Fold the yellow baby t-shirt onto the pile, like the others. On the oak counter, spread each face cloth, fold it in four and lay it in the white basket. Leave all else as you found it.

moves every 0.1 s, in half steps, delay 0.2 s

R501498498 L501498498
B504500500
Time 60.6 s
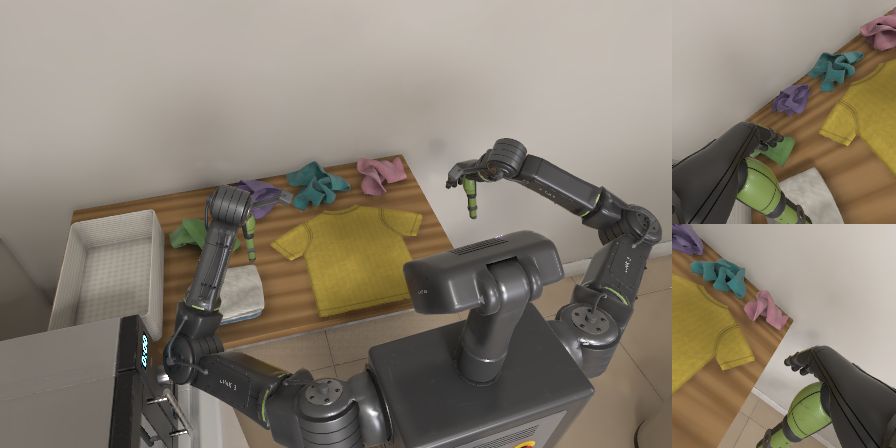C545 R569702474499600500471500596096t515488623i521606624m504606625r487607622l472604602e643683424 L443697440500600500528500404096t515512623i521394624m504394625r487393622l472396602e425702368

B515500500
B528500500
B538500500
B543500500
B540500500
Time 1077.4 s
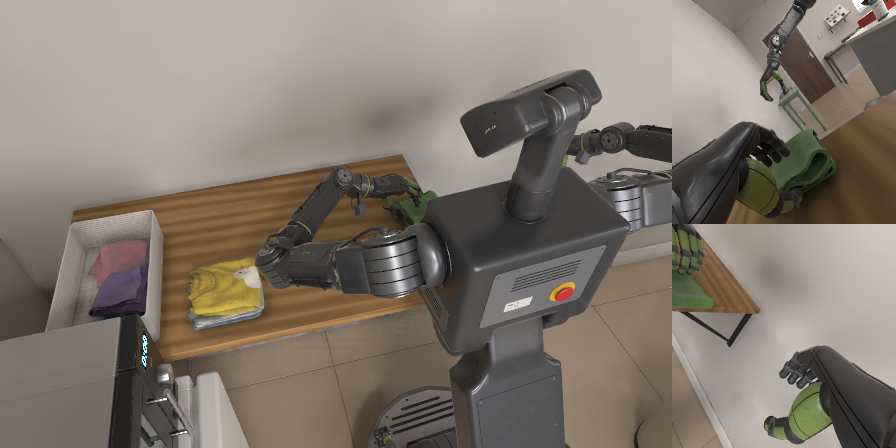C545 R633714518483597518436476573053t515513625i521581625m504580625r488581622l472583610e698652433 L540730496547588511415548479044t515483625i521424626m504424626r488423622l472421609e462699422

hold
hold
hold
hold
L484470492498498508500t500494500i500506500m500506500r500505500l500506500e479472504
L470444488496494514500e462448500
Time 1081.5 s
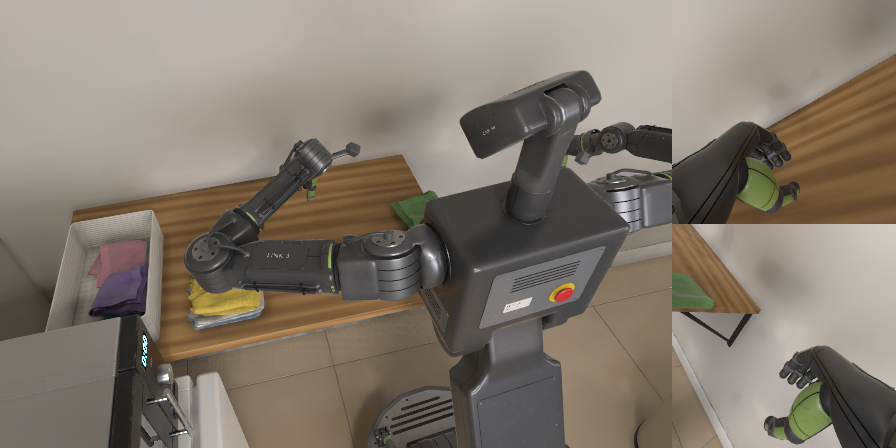C545 R633714518483597518436476573053t515513625i521581625m504580625r488581622l472583610e698652433 L473699481497600507543507410028t515475624i521431625m504431625r488430622l472429609e438666394

L436492477501472498500
L434492478501472498500
L431492479502472497500
L428492477502470497500
L427492474501470498500
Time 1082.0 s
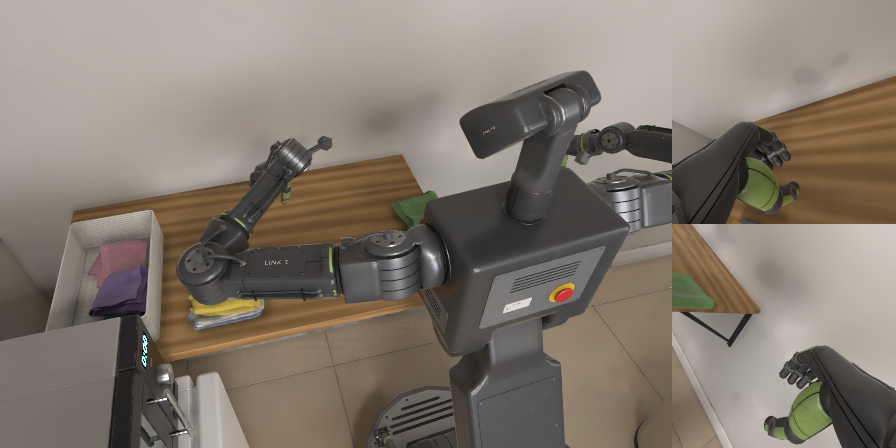C545 R633714518483597518436476573053t515513625i521581625m504580625r488581622l472583610e698652433 L455697476498600507566506425028t515475624i521431625m504431625r488430622l472429609e437664386

L427492474501472498500
L428494477501472498500
L428496477499472497500
L428496477501472498500
L431496479503472499500
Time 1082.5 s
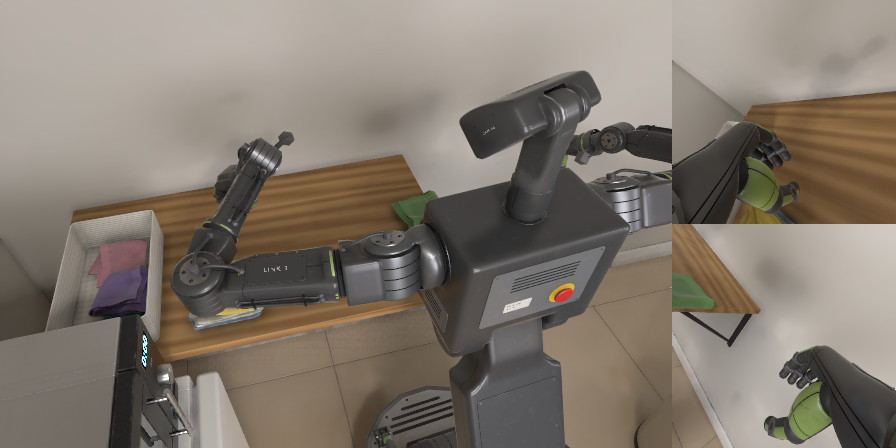C545 R633714518483597518436476573053t515513625i521581625m504580625r488581622l472583610e698652433 L435696470499600507584505446028t515475624i521431625m504431625r488430622l472429609e437662379

L433496480504476498500
L434498478504478498500
L434498478504478500500
L433500480504480500500
L433500480504480500500
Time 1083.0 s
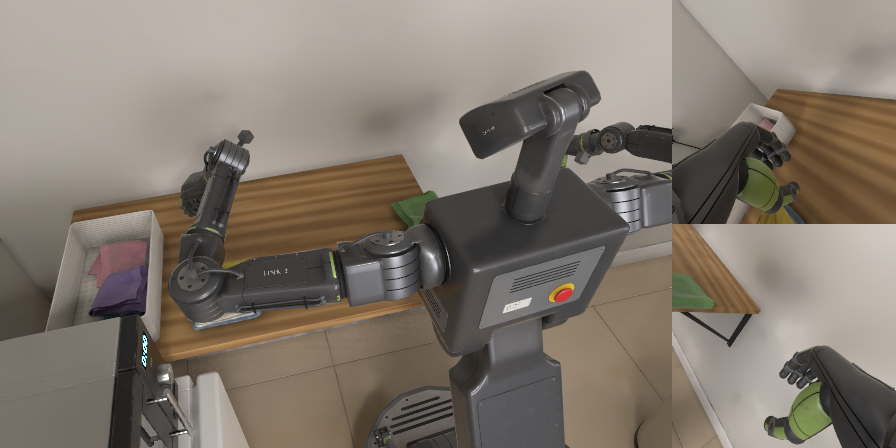C545 R632714518484597518436476573053t515513625i521581625m504580625r488581622l472583610e698652433 L415696464500600510595503468028t515475624i521431625m504431625r488430622l472429609e437661375

L433500480504480500500
L432500481504478500500e499494502
L433500483504478500500
L433498483504480500500
L434502481504480500500
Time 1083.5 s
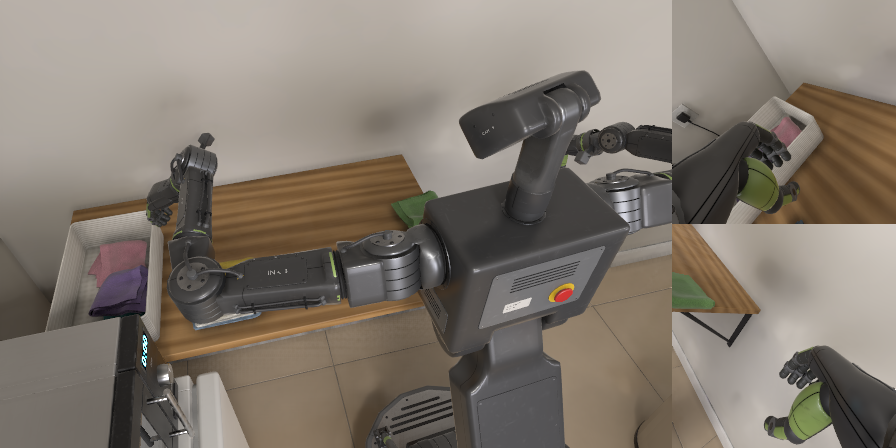C545 R632714518484597518436476573053t515513625i521581625m504580625r488581622l472583610e698652433 L396697460498599513599504487028t515475624i521431625m504431625r488430622l472429609e438660374

L436502482504480500500
L436504482506480501500
L436504482506480501500
L436510482506482501500
L436514482508482502500
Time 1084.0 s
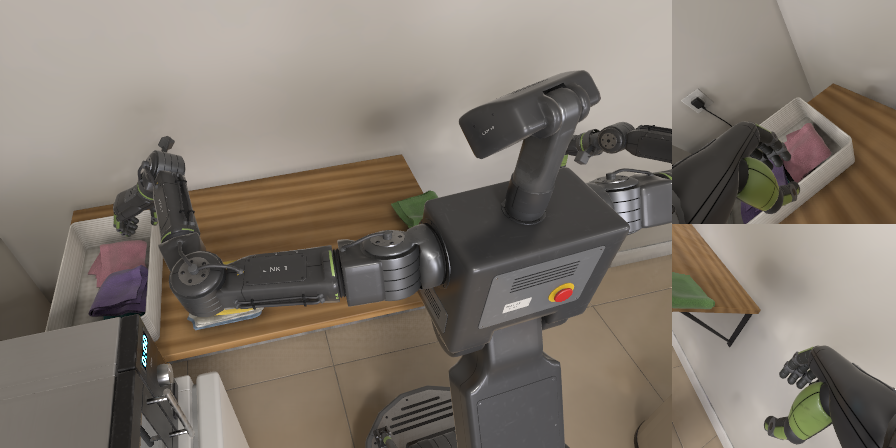C545 R632714518484597518436476573053t515513625i521581625m504580625r488581622l472583610e698652433 L379698456496598517600503505028t515475624i521431625m504431625r488430622l472429609e437661378

L439520481508482502500
L442520483508482502500
L467512489
L491502495
hold
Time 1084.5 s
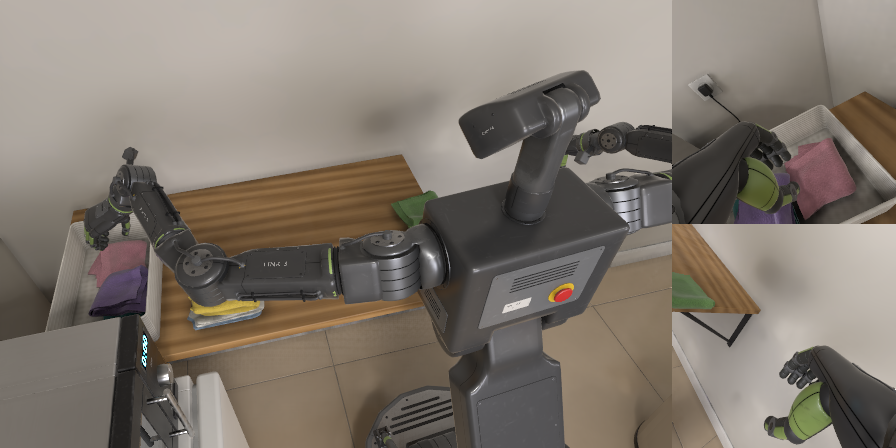C545 R632714518484597518436476573053t515513625i521581625m504580625r488581622l472583610e698652433 L360703452492597523597503523028t515475624i521431625m504431625r488430622l472429609e437663385

hold
hold
hold
L502498501
L503496502
hold
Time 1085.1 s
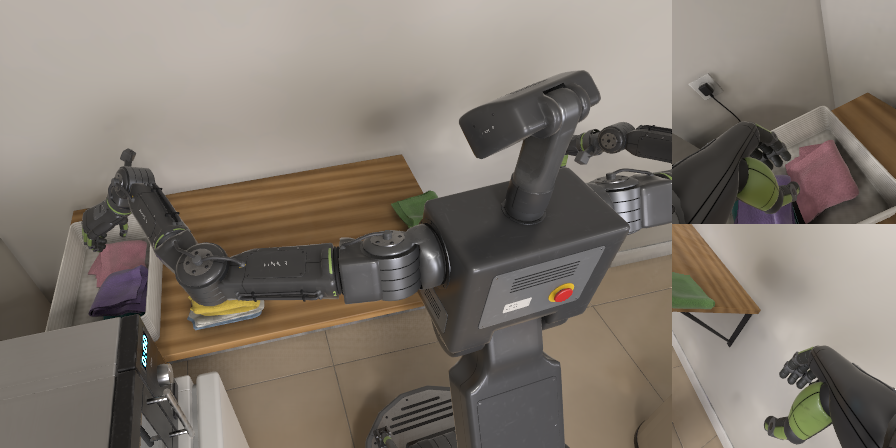C545 R632714518484597518436476573053t515513625i521581625m504580625r488581622l472583610e698652433 L360703451491597523597504523028t515475624i521431625m504431625r488430622l472429609e437664386

hold
hold
hold
B500504500
B500514500
B500525500
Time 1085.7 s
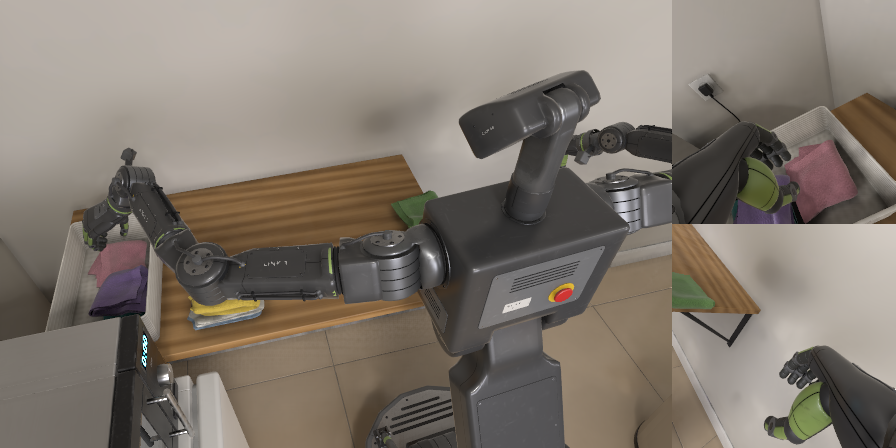C545 R632714518484597518436476573053t515513625i521581625m504580625r488581622l472583610e698652433 L360703452491597523597504523028t515475624i521431625m504431625r488430622l472429609e437664386

B500529500
B500522500
B500510500
hold
R523506505499500502500
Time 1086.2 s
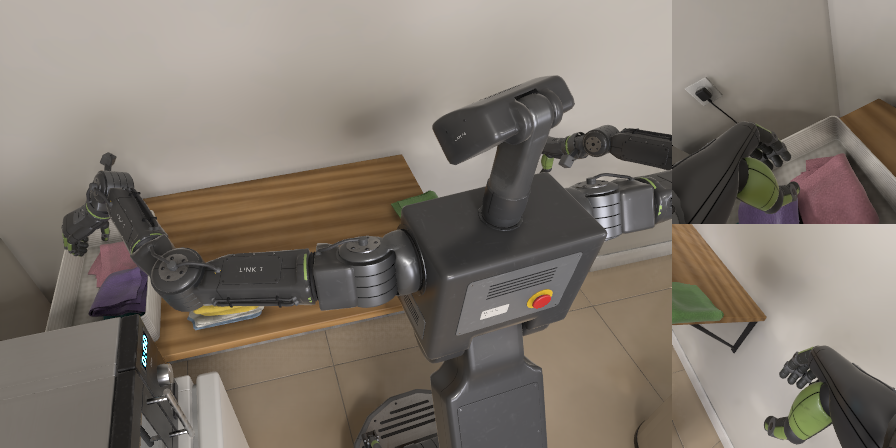C545 R620714514484597518436476573053t515513625i521581625m504580625r488581622l472583610e688652430 L348704448492597523597503523028t515475624i521431625m504431625r488430622l472429609e427664383

hold
R498496496
hold
hold
hold
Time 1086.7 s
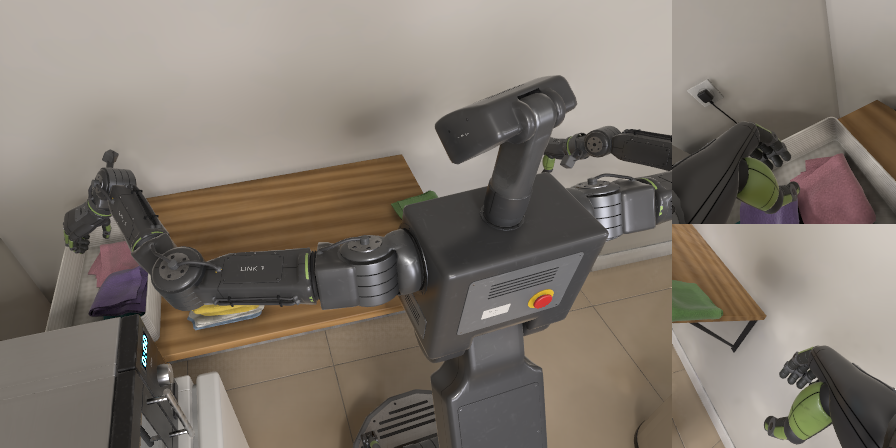C545 R623715515483597518436476573053t515513625i521581625m504580625r488581622l472583610e688652430 L351702449491597523597504523028t515475624i521431625m504431625r488430622l472429609e427664383

hold
hold
L500508496498500499500
L495526492495500497500
L494536491493500496500
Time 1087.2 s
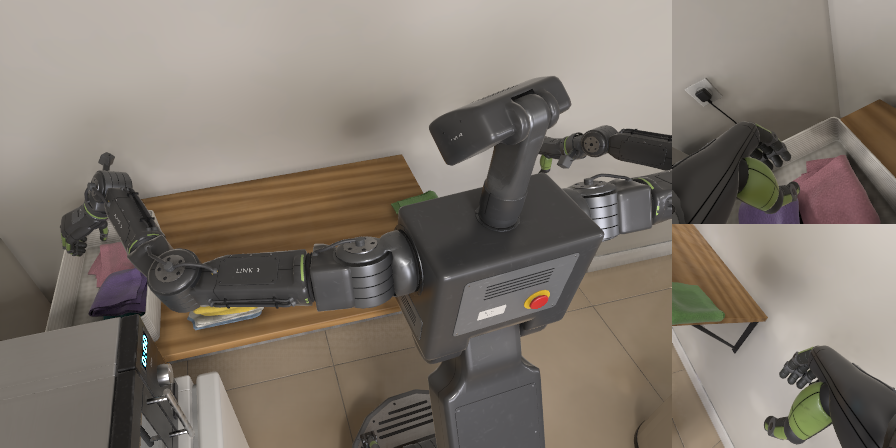C545 R621714515484597518436476573053t515513625i521581625m504580625r488581622l472583610e687652430 L349703448491597523597504523028t515475624i521431625m504431625r488430622l472429609e426664383

L495536492493500496500
L497534493495498497500
L499534494495498497500
L499534494496500495500
L499534494496500495500
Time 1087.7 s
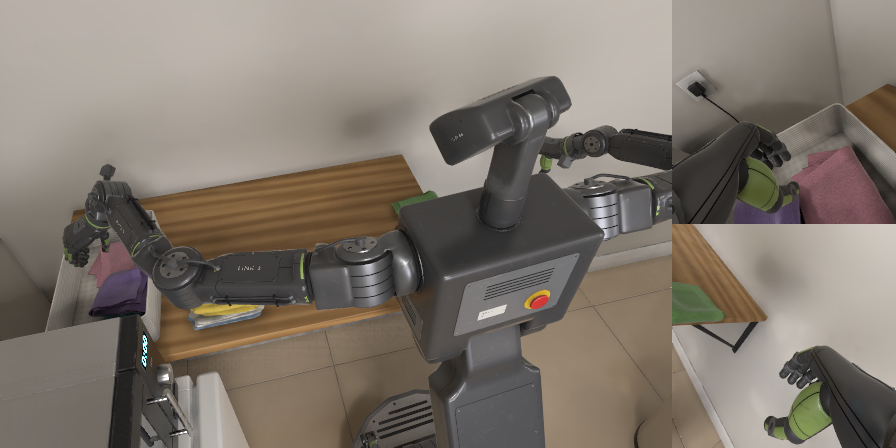C545 R621714515484597518436476573053t515513625i521581625m504580625r488581622l472583610e687652430 L348713447494598517597501523028t515475624i521431625m504431625r488430622l472429609e427666386

L500534496498500496500
L499534497498500496500
L500534496498500496500
L500532496497500498500
L499518497498500499500
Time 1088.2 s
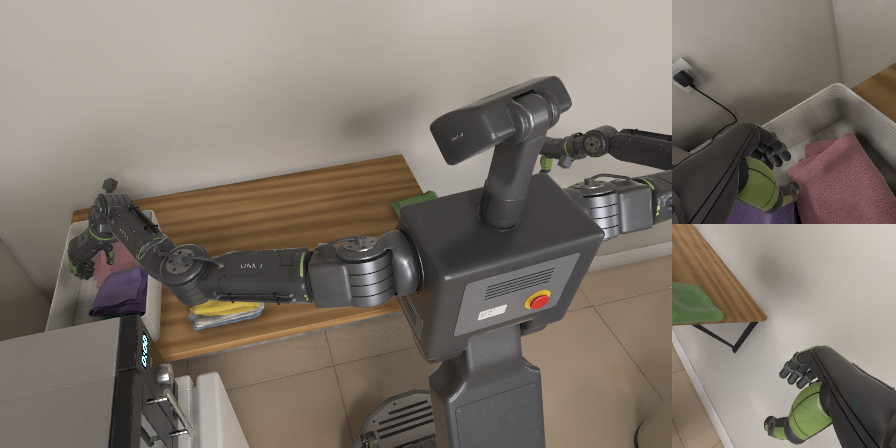C545 R622714515484597518436476573053t515513625i521581625m504580625r488581622l472583610e687652430 L347723446499599514597498524028t515475624i521431625m504431625r488430622l472429609e428670391

L503504499
hold
hold
hold
hold
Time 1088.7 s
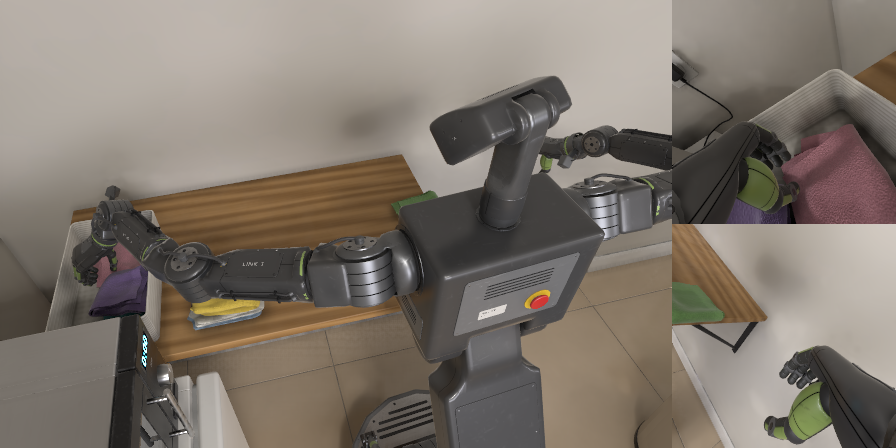C545 R622714515484597518436476573053t515513625i521581625m504580625r488581622l472583610e687652430 L347728445500599513597497523028t515475624i521431625m504431625r488430622l472429609e429671393

L499498497
hold
hold
hold
L502508497498500499500
L502516497496500500500
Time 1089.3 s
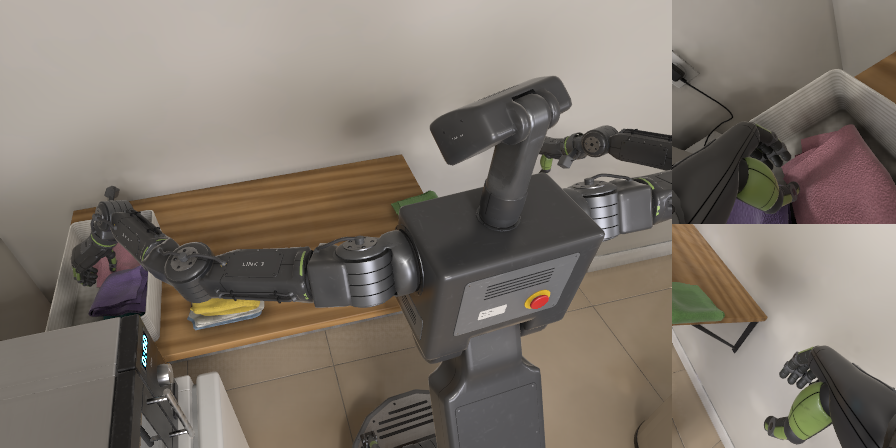C545 R622714515484597518436476573053t515513625i521581625m504580625r488581622l472583610e687652430 L347728445500599513597497523028t515475624i521431625m504431625r488430622l472429609e429671393

L504520498496500500500
L504518498496500500500
L502510497
hold
hold
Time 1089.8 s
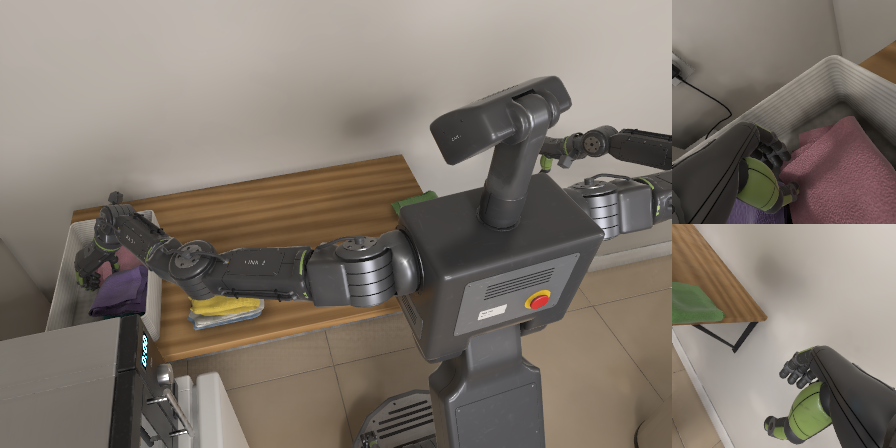C545 R622714515484597518436476573053t515513625i521581625m504580625r488581622l472583610e687652430 L347732445501600509597497524028t515475624i521431625m504431625r488430622l472429609e430673396

Lt499501500
hold
L501502498
L503506499
L503508499
L501506498
L501504498
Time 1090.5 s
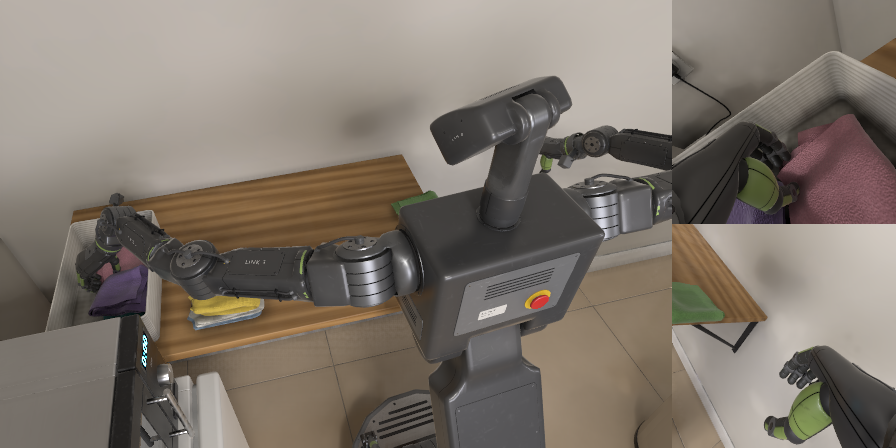C545 R622714515484597518436476573053t515513625i521581625m504580625r488581622l472583610e687652430 L347734445501600509597497524029t515475624i521431625m504431625r488430622l472429609e430674397

Lt499501500
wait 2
Lt500496500i500505500m500505500r500505500l500505500
hold
Li500505500m500505500r500505500l500505500
Lt500496500i500505500m500505500r500505500l500505500
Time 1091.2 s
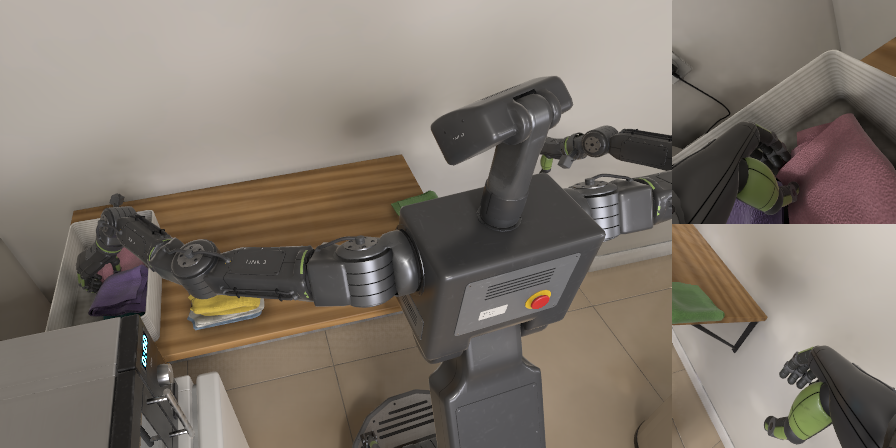C545 R622714515484597518436476573053t515513625i521581625m504580625r488581622l472583610e687652430 L347734445501600509597497524027t515474624i521432625m504432625r488431622l472430609e430674397

L499504497t500496500i500505500m500505500r500505500l500505500
Lt500495500i500506500m500505500r500506500l500505500
Lt500494500i500506500m500505500r500506500l500505500
Lt500494500i500506500m500505500r500506500l500505500
Lt500498500i500507500m500505500r500506500l501505500
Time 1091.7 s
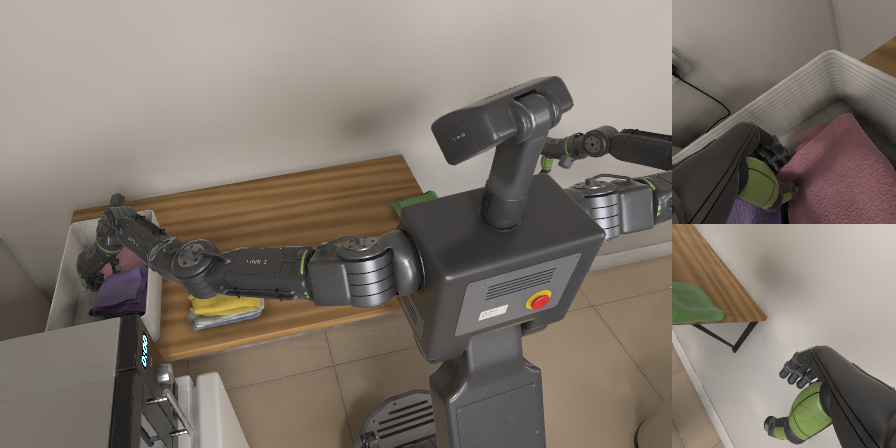C545 R622714515484597518436476573053t515513625i521581625m504580625r488581622l472583610e687652430 L348734445501600509597497523017t515472625i521439626m504441625r488440622l472439609e430674397

Li500508499m500506500r500506500l501505500
Lt500499499i500508498m500506499r500506500l500505500
Li500508498m500506499r500505500l500505500
Lt500492498i499503499m500501499l500505500
Lt501485497i499505498m500501499
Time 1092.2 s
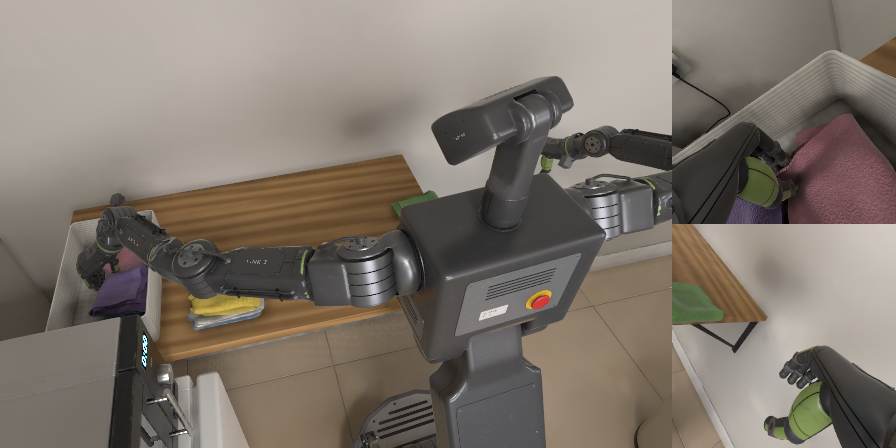C545 R622714515484597518436476573053t515513625i521581625m504580625r488581622l472583610e687652430 L348734445501600510597497523007t515471625i521448626m504449626r488450622l472447609e430674397

Lt501479494i499508496m501503498
Lt502478494i499507497
Lt502478493i499508497m500505498
hold
hold
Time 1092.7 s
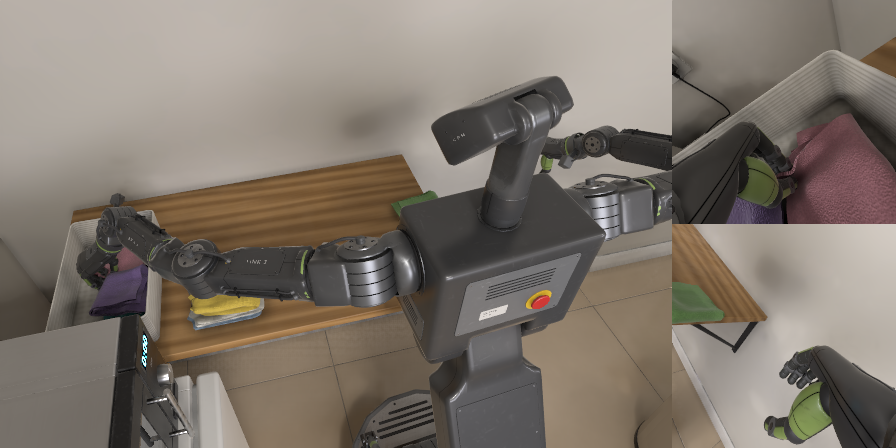C545 R622714515484597518436476573053t515513625i521581625m504580625r488581622l472583610e687652430 L348734445501600509597497523001t515468625i520452625m505450625r488453622l472451609e430674397

Lm501505498
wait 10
L498496499
L497486501501502503500
L494480501502504504500
L496478500501504503500
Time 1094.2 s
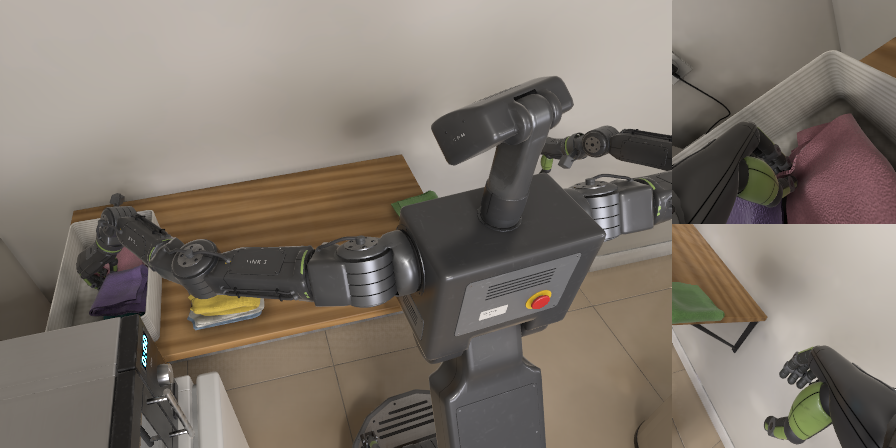C545 R622714515484597518436476573053t515513625i521581625m504580625r488581622l472583610e687652430 L348734445501600509597497523000t515467625i521451625m504451625r488453622l472451609e430674397

L499474502500504504500
L500476500
L501484498501500503500
L500492500502500501500i499510496
L501498498
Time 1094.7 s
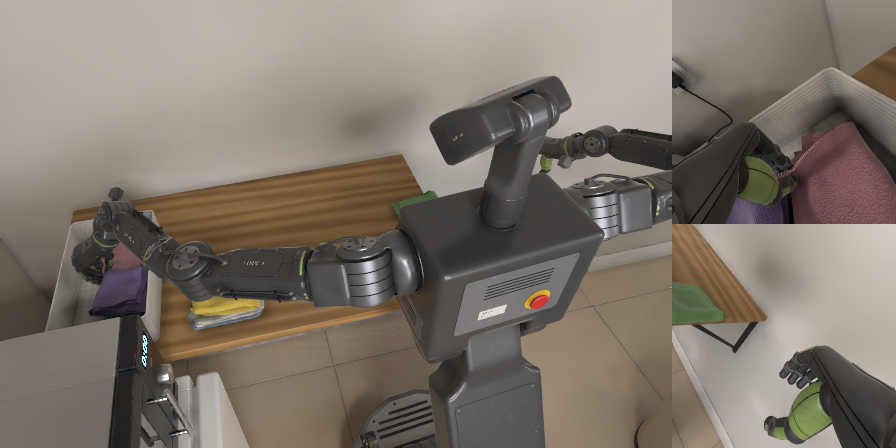C545 R622714515484597518436476573053t515513625i521581625m504580625r488581622l472583610e687652430 L346729446498600510598500520000t515466625i521451625m504452625r488453622l472451609e429672395

hold
hold
hold
L502506497504498500500
L501514494508496498500
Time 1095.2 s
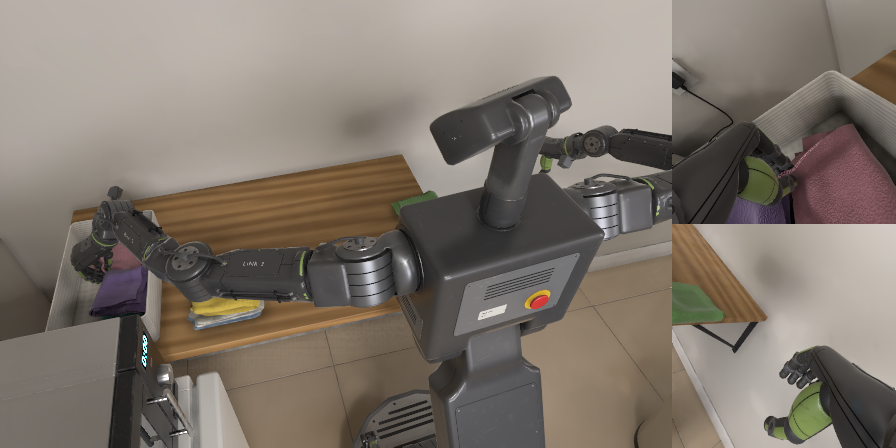C545 R622714515484597518436476573053t515513625i521581625m504580625r488581622l472583610e687652430 L346728446498599510598500520000t515466625i521451625m504452625r488453622l472451609e429672394

L501516491511496497500
L502514492511496497500
L501508494
hold
L503498499
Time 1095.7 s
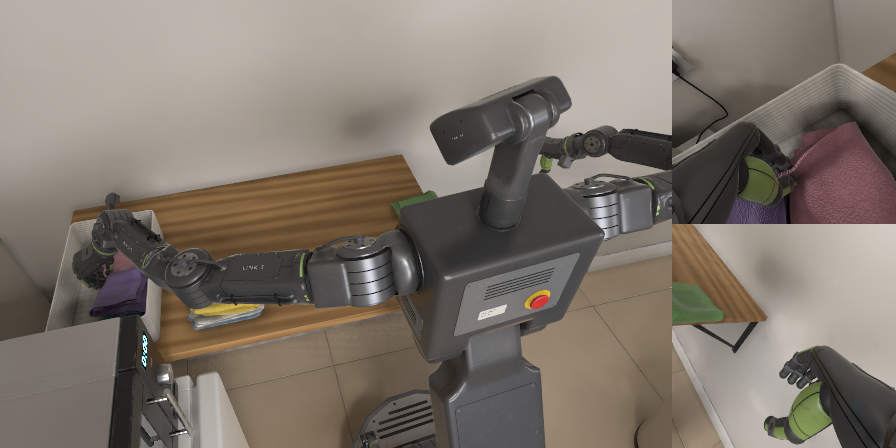C545 R622714515484597518436476573053t515513625i521581625m504580625r488581622l472583610e687652430 L346732445499598517597497523000t515466625i521451625m504452625r488453622l472451609e429673391

hold
Li499509496l500499500
L499498497t501487496i500502499m500498500r499495500l499494501
L499500497503500499500t500500499i501489502m499488500r499487500l498486501
L499500497504500500500t500509500i501480501m500484501r500480500l500480500
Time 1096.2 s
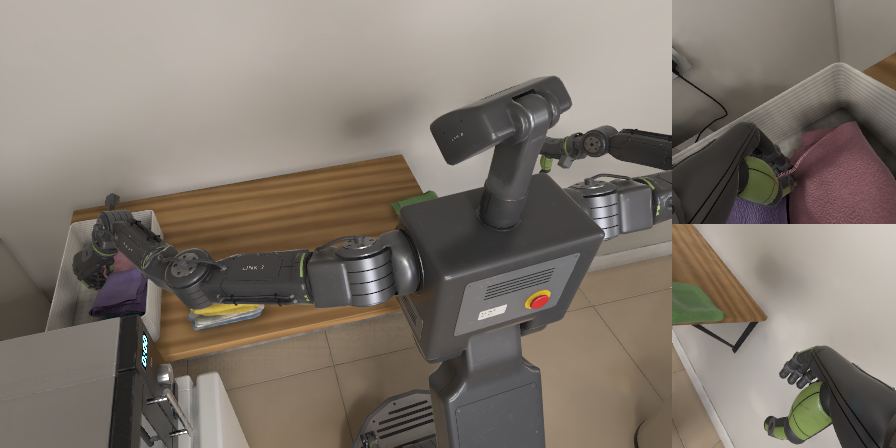C545 R622714515484597518436476573053t515513625i521581625m504580625r488581622l472583610e687652430 L346732445499598518597497523000t515466625i520452625m504452625r488453622l472451609e429674391

L498498496504500500500t500511500i500479500m500482501r500485500l501485500
L498496499t500510500m500488500r501491499l501493499
L498498499503500499500i500494499r501495500l501495499
L498498499504500500500t500501500
L499498497504498500500r500498500
